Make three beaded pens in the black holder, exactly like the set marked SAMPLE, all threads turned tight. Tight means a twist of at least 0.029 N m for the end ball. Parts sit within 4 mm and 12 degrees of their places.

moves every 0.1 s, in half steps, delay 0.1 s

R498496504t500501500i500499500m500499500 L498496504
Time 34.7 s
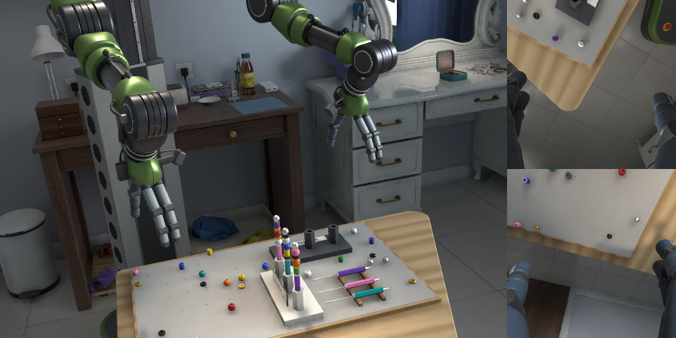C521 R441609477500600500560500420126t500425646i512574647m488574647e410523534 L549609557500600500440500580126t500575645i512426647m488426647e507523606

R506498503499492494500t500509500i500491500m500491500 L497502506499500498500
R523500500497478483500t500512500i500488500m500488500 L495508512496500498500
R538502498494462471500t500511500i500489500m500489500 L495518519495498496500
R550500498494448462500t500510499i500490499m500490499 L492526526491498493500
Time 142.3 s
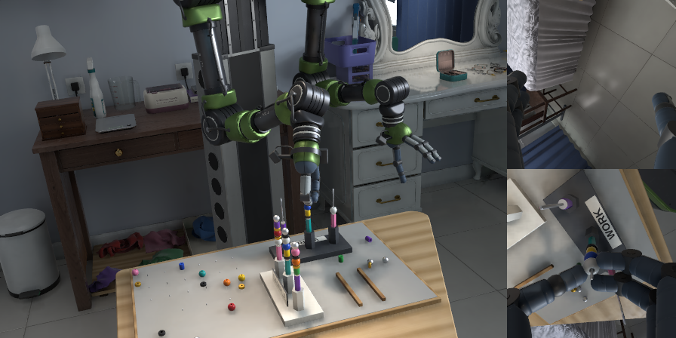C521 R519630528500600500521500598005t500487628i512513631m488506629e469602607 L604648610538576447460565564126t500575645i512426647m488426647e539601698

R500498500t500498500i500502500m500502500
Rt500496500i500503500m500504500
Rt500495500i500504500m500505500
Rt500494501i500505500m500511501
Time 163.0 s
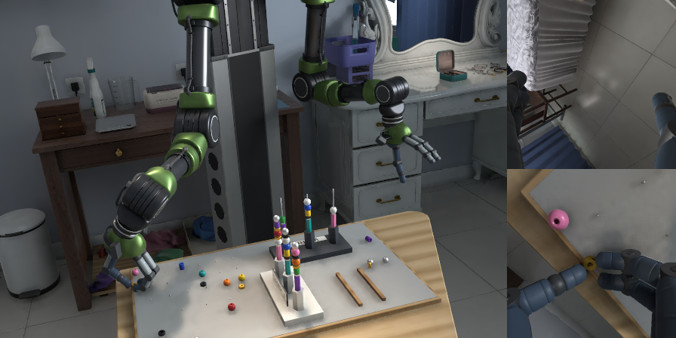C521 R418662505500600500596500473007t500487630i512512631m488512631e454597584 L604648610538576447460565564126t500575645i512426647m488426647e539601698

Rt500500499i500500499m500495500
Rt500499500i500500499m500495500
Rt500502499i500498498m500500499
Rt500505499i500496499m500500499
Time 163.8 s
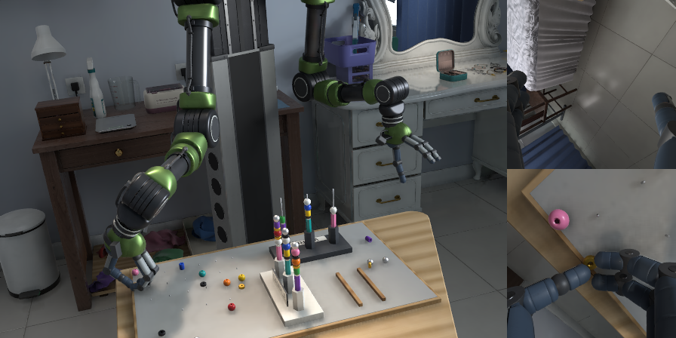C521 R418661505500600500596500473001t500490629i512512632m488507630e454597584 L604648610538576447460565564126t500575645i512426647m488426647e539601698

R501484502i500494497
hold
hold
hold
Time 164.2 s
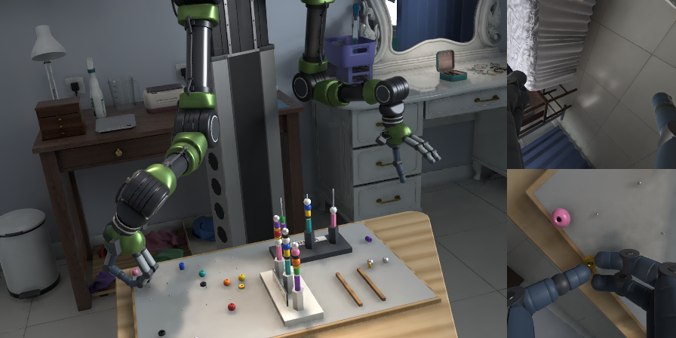C521 R418660505500600500596500473001t500490629i512511632m488506629e454597584 L604648610538576447460565564126t500575645i512426647m488426647e539601698

hold
R509484504500494500500
R520470507500486500500
R550452514500474500500
R579442520500466500500
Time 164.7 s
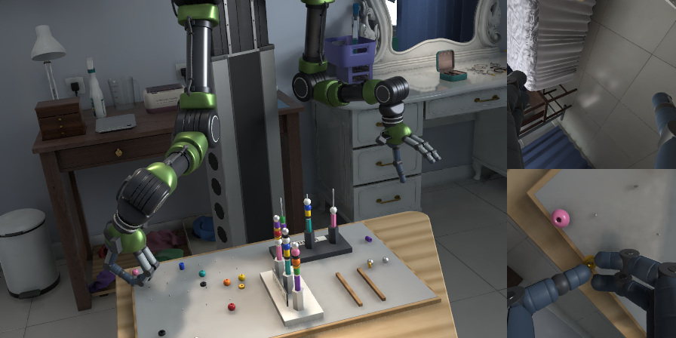C521 R420657505500600500597500477001t500490629i512511632m488506629e455598586 L604648610538576447460565564126t500575645i512426647m488426647e539601698

R610438528500456500500
R626436532500448500500
R634436535500438500500
R637434535500432500500
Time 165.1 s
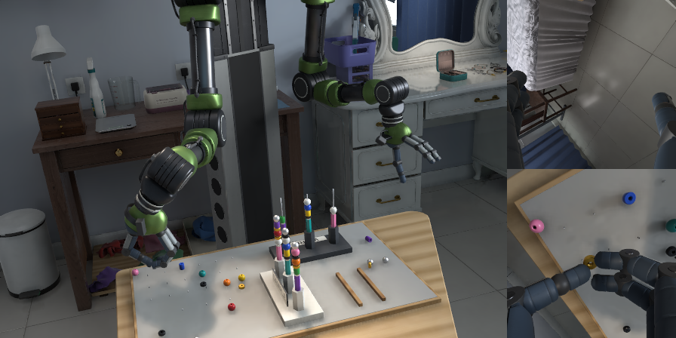C521 R436648508500600500600500500001t500490629i512511632m488506629e460601595 L604648610538576447460565564126t500575645i512426647m488426647e539601698

R640434536500426500500
R640434536500424500500
R640436536502422499500
R640436536501420497500
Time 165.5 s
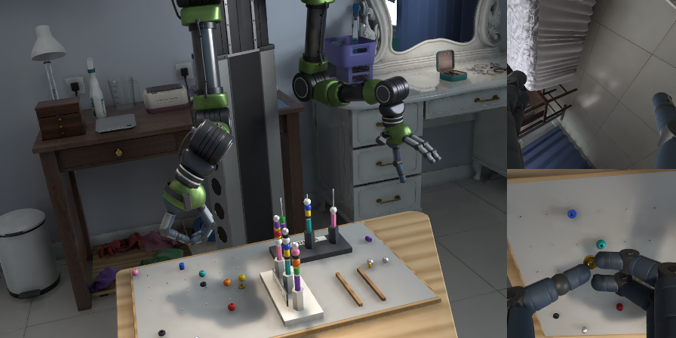C521 R455639513499600500594501533001t500490629i512511632m488506629e463602602 L604648610538576447460565564126t500575645i512426647m488426647e539601698

R639434534501420497500
R640434536501422497500
R639434534499424498500
R640436536499428498500
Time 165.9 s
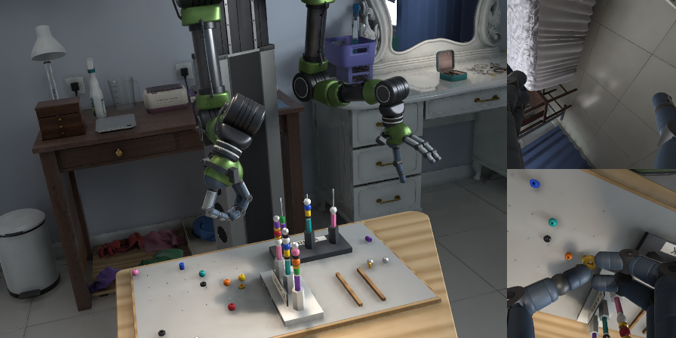C521 R479628518499600500569500572001t500490629i512511632m488506629e465603607 L604648610538576447460565564126t500575645i512426647m488426647e539601698

R637440535499436498500
R630448532502444499500
R603468525502452499500
R573490517502460499500
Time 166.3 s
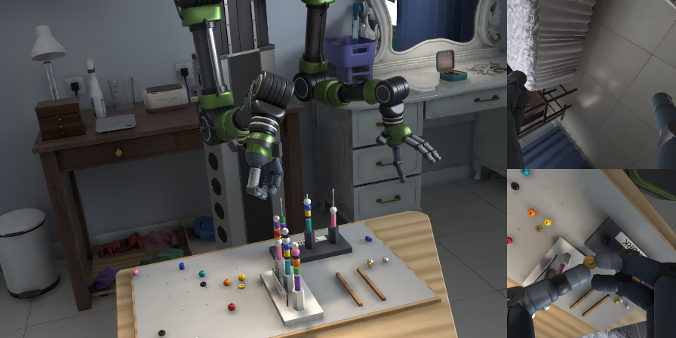C521 R500619523499600500541501591001t500490629i512511632m488506629e468602605 L604648610538576447460565564126t500575645i512426647m488426647e539601698

R541502511501472497500
hold
hold
Rt500502499i500493496
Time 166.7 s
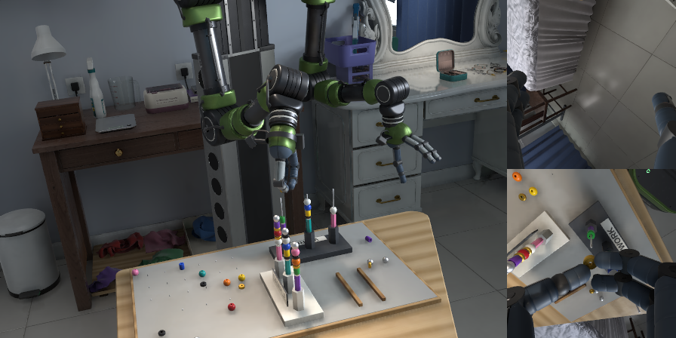C521 R507619524500600500527500596001t500490629i512511632m488506629e469602606 L604648610538576447460565564126t500575645i512426647m488426647e539601698

hold
hold
R493506504
R487512505
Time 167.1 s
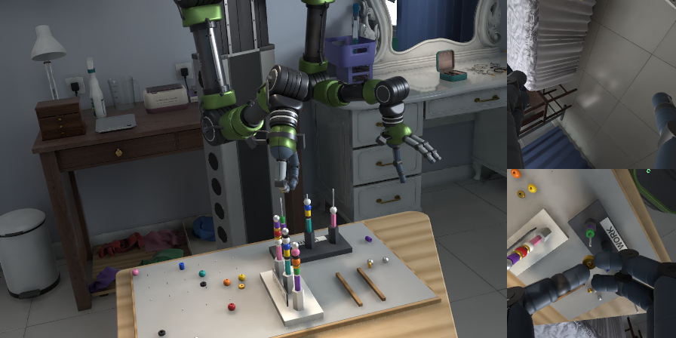C521 R507619524500600500526500596002t500490630i512511631m488506629e469602606 L604648610538576447460565564126t500575645i512426647m488426647e539601698

R485518506
R485520506
R491520505
R495522503
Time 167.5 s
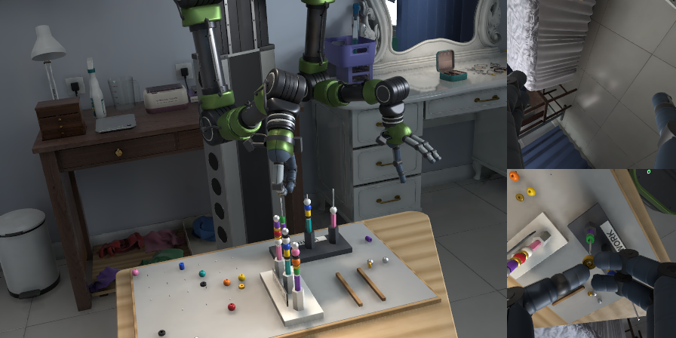C521 R505622525500600500526500596002t500490630i512511631m488506629e467603608 L604648610538576447460565564126t500575645i512426647m488426647e539601698

R498534501
R500550500
R501560497
R502560496
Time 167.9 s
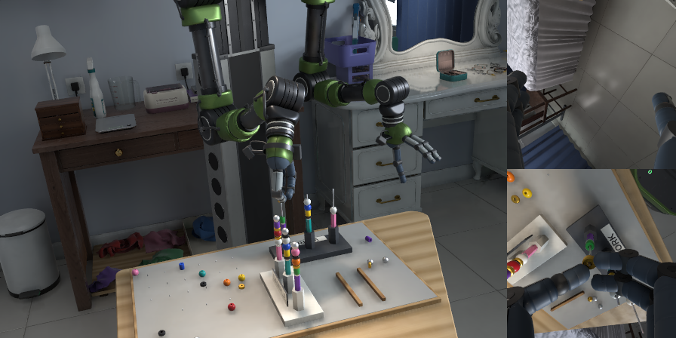C521 R505628525500600500526500596002t500490630i512511631m488506629e466603610 L604648610538576447460565564126t500575645i512426647m488426647e539601698

R501542497
R500524500
hold
hold
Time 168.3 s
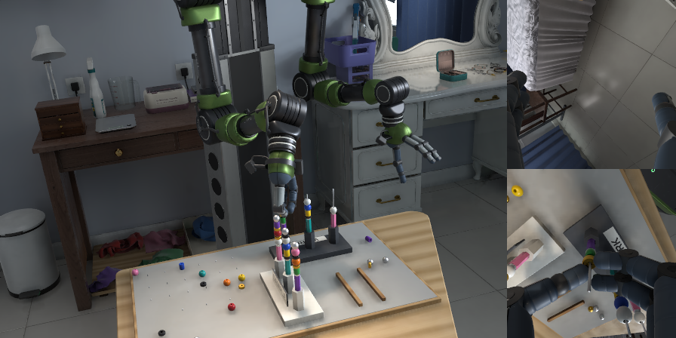C521 R505634524500600500526500596002t500490630i512511631m488506629e465603611 L604648610538576447460565564126t500575645i512426647m488426647e539601698

hold
hold
hold
Rt500502499i500497498
Rt500501500i500499500
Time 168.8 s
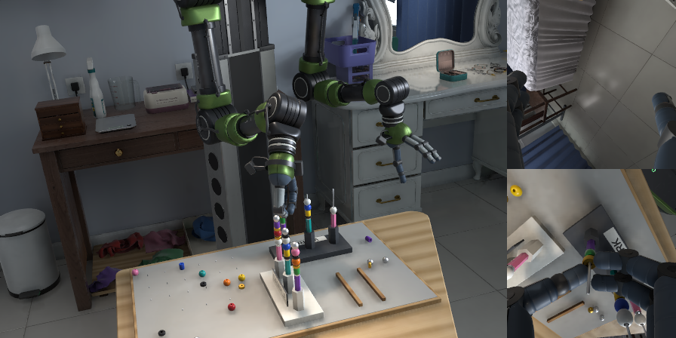C521 R505635524500600500526500596002t500490630i512511631m488506629e465603611 L604648610538576447460565564126t500575645i512426647m488426647e539601698

Rt500498500i500502500m500502500
Rt500497500i500503500m500503500
Rt500495500i500505500m500505500
Rt500491500i500508500m500511501
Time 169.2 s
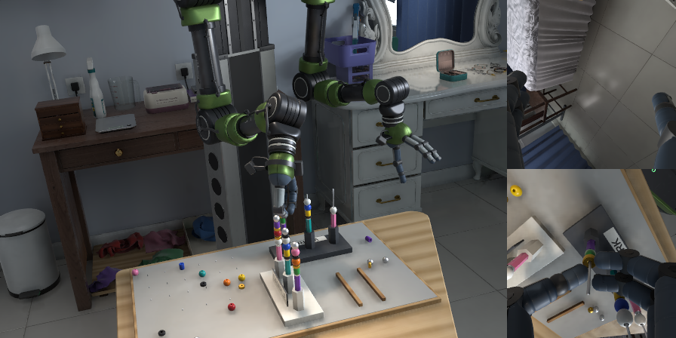C521 R505635525500600500526500596005t500488630i512513631m488508629e465603611 L604648610538576447460565564126t500575645i512426647m488426647e539601698

Rm500510501
Ri500504499
Rm500504501
hold
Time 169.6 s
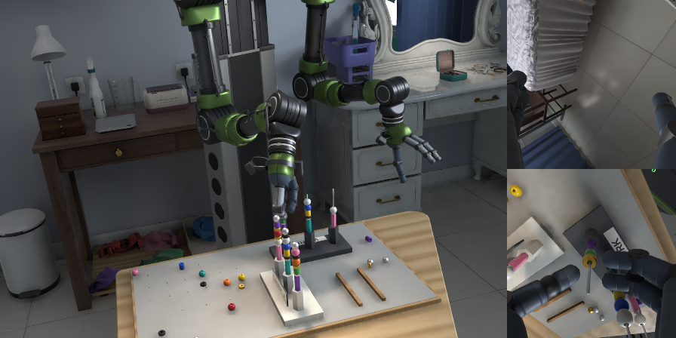C521 R505635525500600500526500596022t500480630i512519631m488518630e465603611 L604648610538576447460565564126t500575645i512426647m488426647e539601698

R500484500
R500460500
R494428497500502500500
R482398492500508500500
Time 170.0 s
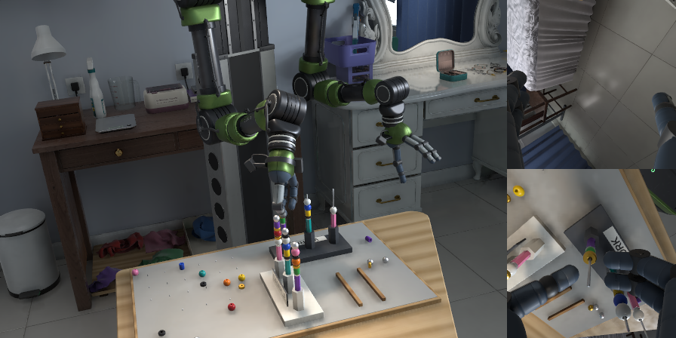C521 R505630524500600500526500596023t500479630i512519631m488519631e466603610 L604648610538576447460565564126t500575645i512426647m488426647e539601698

R458404481500518500500
R425442463500530500500
R399496451500536500500
R388542443501538502500
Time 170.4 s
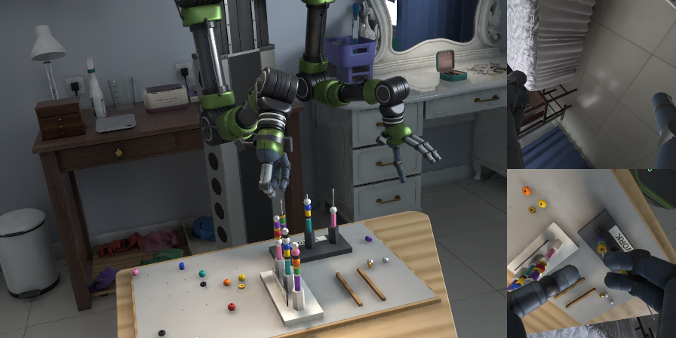C521 R496620520501600500538500592023t500479630i512519631m488519631e467602605 L604648610538576447460565564126t500575645i512426647m488426647e539601698

R386572444501536502500
R389588445500536500500
R390596447498536501500
R392600447498536501500
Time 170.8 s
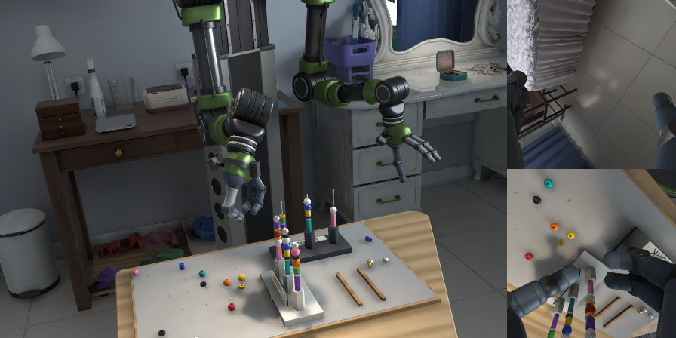C521 R481630512501600501553499585023t500479630i512519631m488519631e466602604 L604648610538576447460565564126t500575645i512426647m488426647e539601698

R395600448498534501500
R401600450498530501500
R416594459498524501500
R437584472498520501500
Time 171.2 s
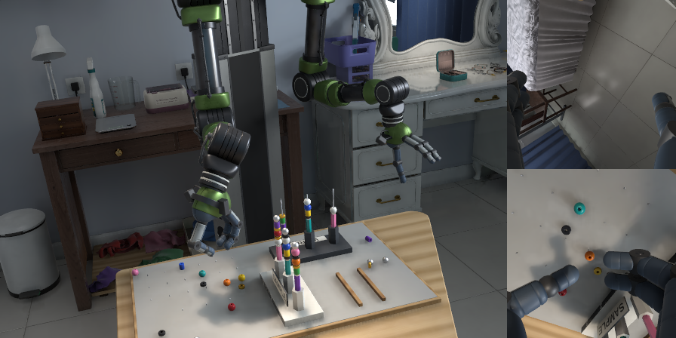C521 R464647503501600501568499573023t500479630i512519631m488519631e463602600 L604648610538576447460565564126t500575645i512426647m488426647e539601698

R462564483498514501500
R482538492
hold
hold
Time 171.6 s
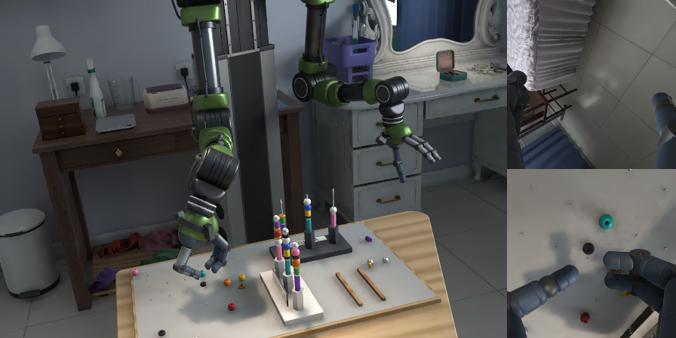C521 R459655501501600500573499569023t500479630i512519631m488519631e463601599 L604648610538576447460565564126t500575645i512426647m488426647e539601698

hold
R499500503
hold
R499508503
R498524504498500501500
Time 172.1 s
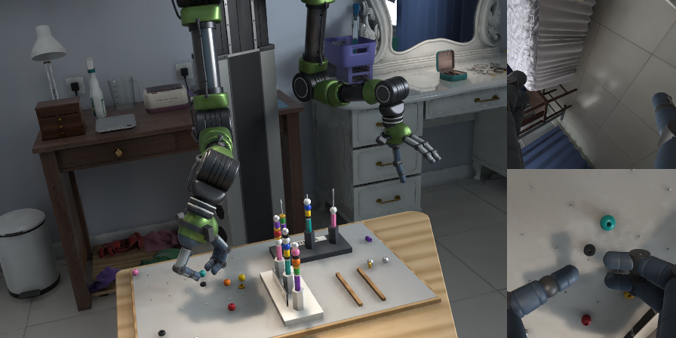C521 R459655501500600500573500569023t500479630i512519631m488519631e463601599 L604648610538576447460565564126t500575645i512426647m488426647e539601698

R496536505
R498538504
R498530501
hold
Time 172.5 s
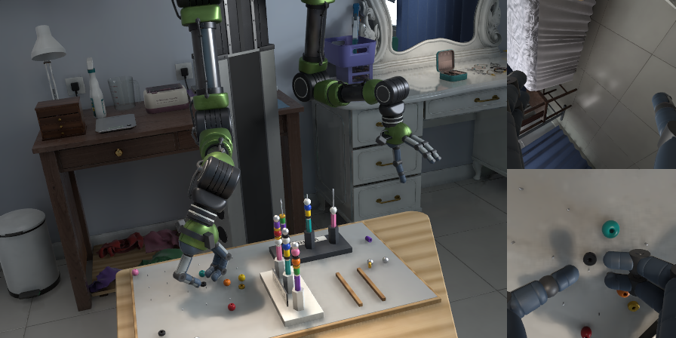C521 R458661501500600500573500569023t500479630i512519631m488519631e463601599 L604648610538576447460565564126t500575645i512426647m488426647e539601698

hold
hold
R499500503
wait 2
Rt500505500i500495500m500495500
hold
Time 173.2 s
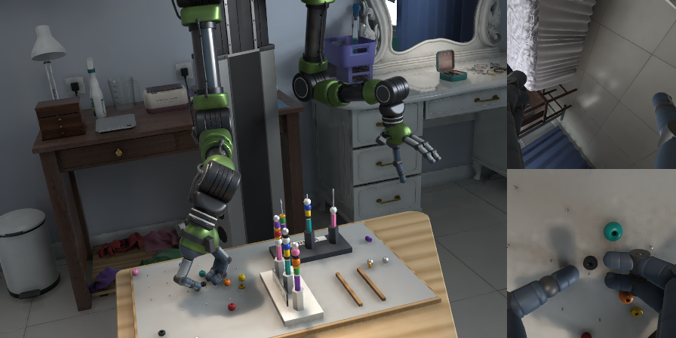C521 R458662501500600499573501569021t500480629i512519631m488519631e463601599 L604648610538576447460565564126t500575645i512426647m488426647e539601698

Rt500505500i500495500m500495500
Rt500505500i500495500m500495500
Rt500505500i500495500m500495500
Rt500505500i500495500m500495500
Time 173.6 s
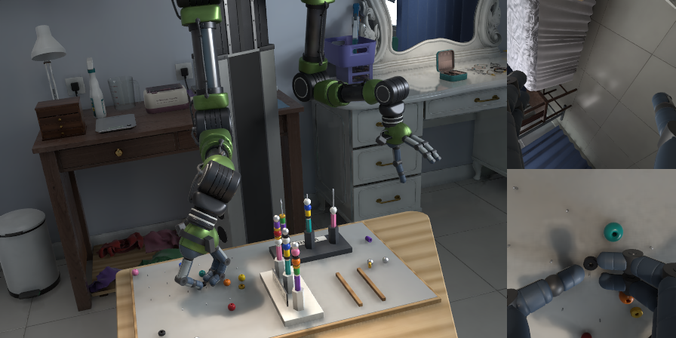C521 R458662501500600499573500569009t500486629i512512631m488512631e463601599 L604648610538576447460565564126t500575645i512426647m488426647e539601698

Rt500505500i500495500m500495500
Rt500499500i500500499m500495500
Rt500499500m500495500
Rt500502499i500498499m500500499
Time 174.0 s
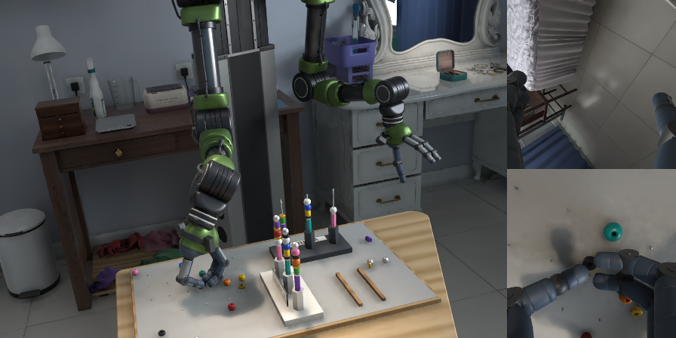C521 R458662501500600500573500569004t500488629i512511631m488507631e463601599 L604648610538576447460565564126t500575645i512426647m488426647e539601698

Rt500505498i500496499m500500498
hold
R498494501
R499486503t500502499i500495498
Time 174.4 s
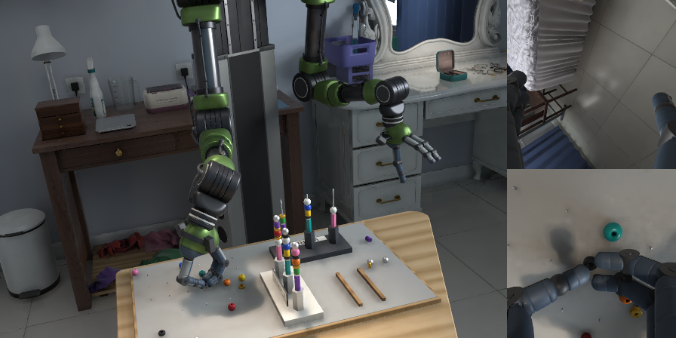C521 R458662501500600500573500569002t500490629i512511631m488506629e463601599 L604648610538576447460565564126t500575645i512426647m488426647e539601698

R499484503
R501486502t500502499m500499500
hold
hold
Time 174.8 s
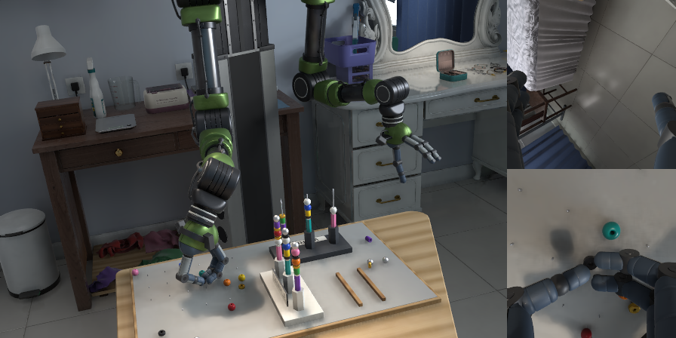C521 R458660501500600500573500569001t500490629i512511631m488506629e463602600 L604648610538576447460565564126t500575645i512426647m488426647e539601698

hold
hold
R505482504
R514464508500496500500
R536440518500492500500
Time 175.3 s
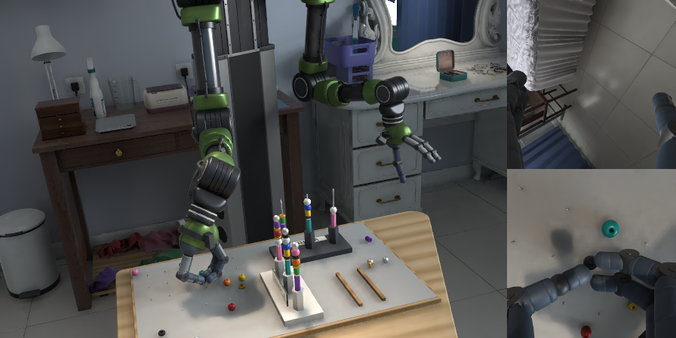C521 R459658501500600499573500569001t500490629i512511631m488506629e463602600 L604648610538576447460565564126t500575645i512426647m488426647e539601698

R558426528501486502500
R581414538500480500500
R595408544500474500500
R602404547502470499500
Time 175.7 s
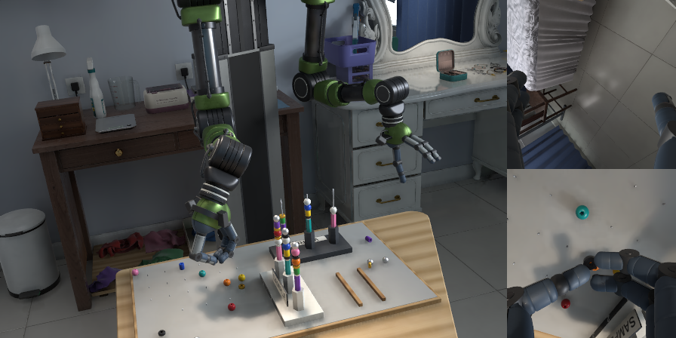C521 R469646506499600499566501575001t500490629i512511631m488506629e464602603 L604648610538576447460565564126t500575645i512426647m488426647e539601698

R605402547502468499500
R605402547502468499500i500494496
R606402549502466499500
R606402549502466499500
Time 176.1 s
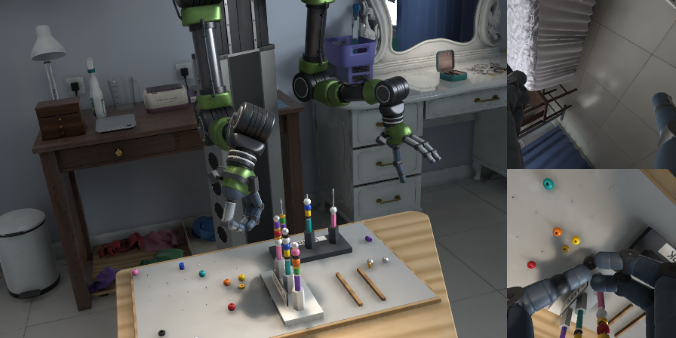C521 R486631513499600499552501585001t500490629i512511631m488506629e466602605 L604648610538576447460565564126t500575645i512426647m488426647e539601698

R607406551502466499500
R612420552502466499500
R620440554502466499500
R624466557502470499500
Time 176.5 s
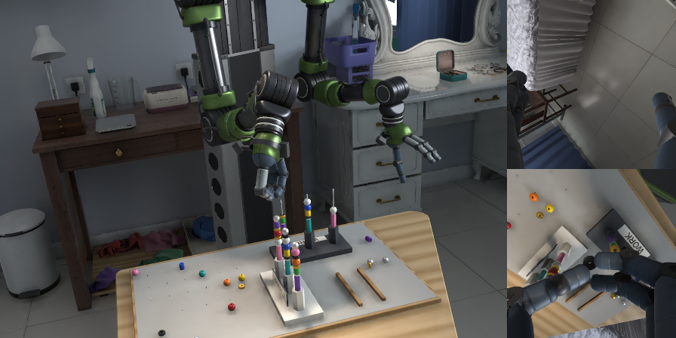C521 R500619519499600499538501592001t500490629i512511631m488506629e469602603 L604648610538576447460565564126t500575645i512426647m488426647e539601698

R621486556500474500500
R598508544500478500500
R568522532502482499500
R539522519
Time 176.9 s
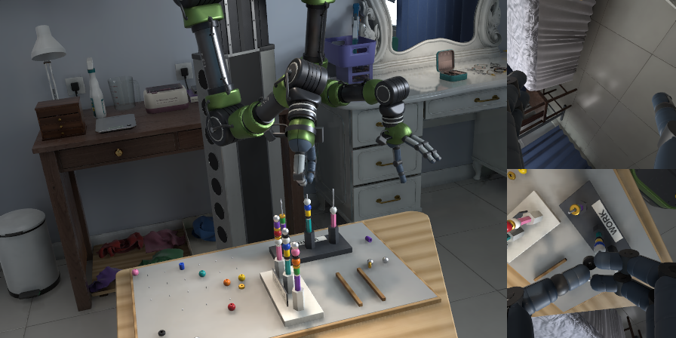C521 R519618527499600499524501597001t500490629i512511631m488506629e474601603 L604648610538576447460565564126t500575645i512426647m488426647e539601698

hold
hold
hold
hold
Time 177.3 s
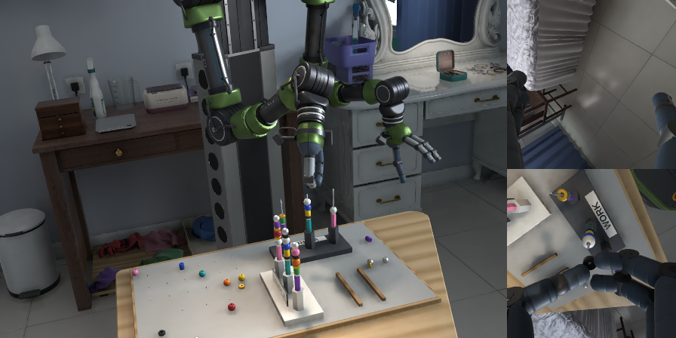C521 R522620528500600500521500598001t500490629i512511631m488506629e474601603 L604648610538576447460565564126t500575645i512426647m488426647e539601698

R498500501
hold
hold
R497500502
R496500500
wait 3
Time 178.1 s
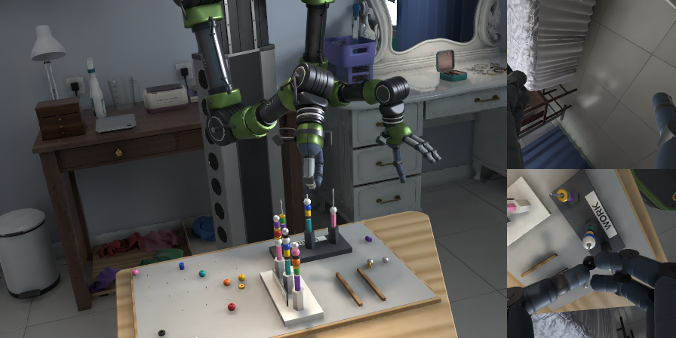C521 R521620528500600500521500598001t500490629i512511631m488506629e473601603 L604648610538576447460565564126t500575645i512426647m488426647e539601698

R492508502
R486516504
R483522503
R488524503
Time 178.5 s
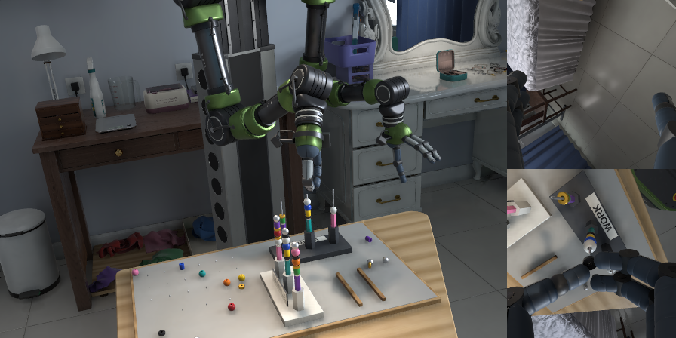C521 R520622528500600500521500598001t500490629i512511631m488506629e472602604 L604648610538576447460565564126t500575645i512426647m488426647e539601698

R495524503
R499522503
R499516503
hold
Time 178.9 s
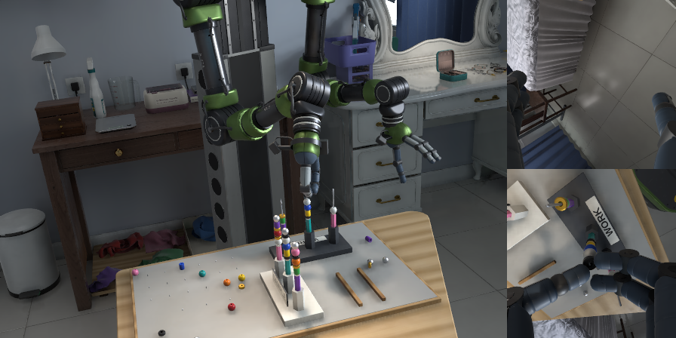C521 R519626528500600500521500598001t500490629i512511631m488506629e471602606 L604648610538576447460565564126t500575645i512426647m488426647e539601698

hold
hold
hold
Rt500501500i500497498
Rt500501500i500499500
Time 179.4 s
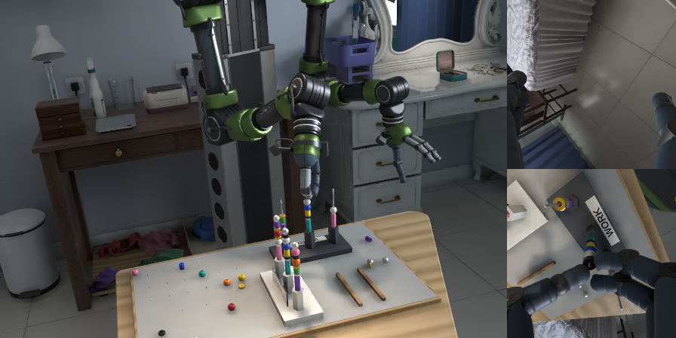C521 R519626528500600500521500598001t500490629i512511631m488506629e471602606 L604648610538576447460565564126t500575645i512426647m488426647e539601698

Rt500498500i500502500m500502500
Rt500497500i500503500m500503500
Rt500495500i500505500m500506500
Rt500491500i500508500m500512501
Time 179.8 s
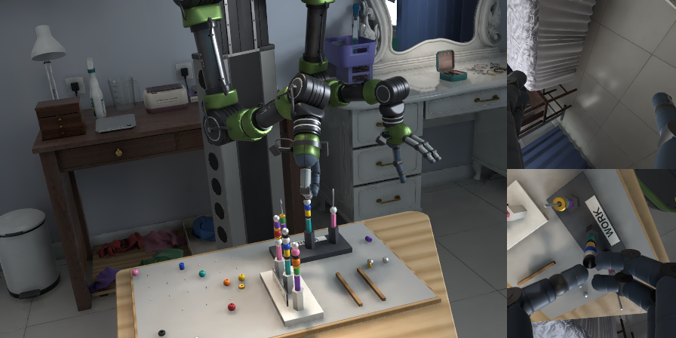C521 R519626528500600500521500598007t500487629i512513631m488508629e471602606 L604648610538576447460565564126t500575645i512426647m488426647e539601698

hold
Rm500508501
Ri500501500
hold
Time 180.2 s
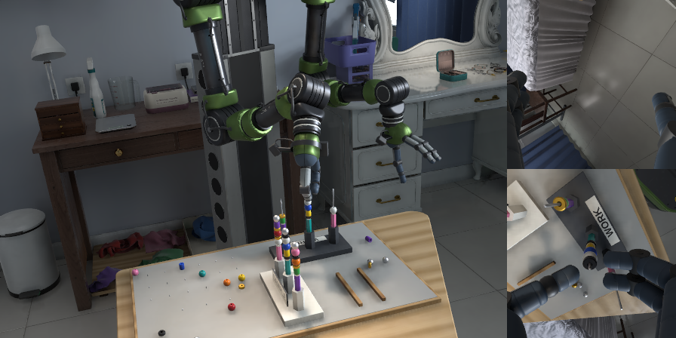C521 R519626528500600500521500598022t500480629i512520631m488518630e471602606 L604648610538576447460565564126t500575645i512426647m488426647e539601698

R495488499
R488468495
R465458481500502500500
R432464464500504500500
R401478447500506500500
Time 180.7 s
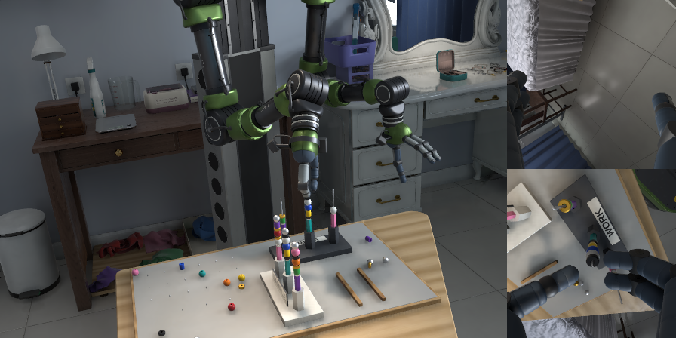C521 R517622527500600500522500598023t500479629i512519631m488519630e471602604 L604648610538576447460565564126t500575645i512426647m488426647e539601698

R381488436498508501500
R373502434498508501500
R373518434498508501500
R382544437498508501500
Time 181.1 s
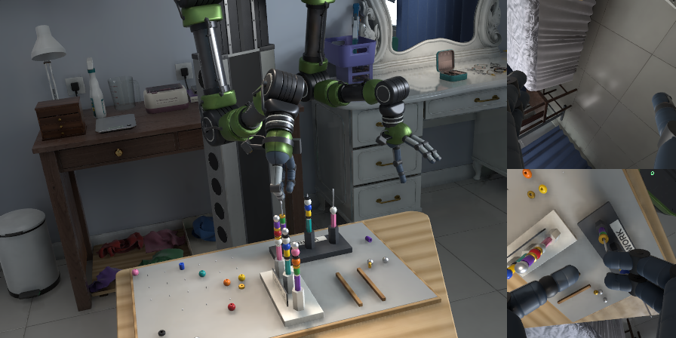C521 R500621517500600500525500597023t500479629i512519631m488519630e468602603 L604648610538576447460565564126t500575645i512426647m488426647e539601698

R395572444498510501500
R405594449498510501500
R411608455498510501500
R416612457498508501500
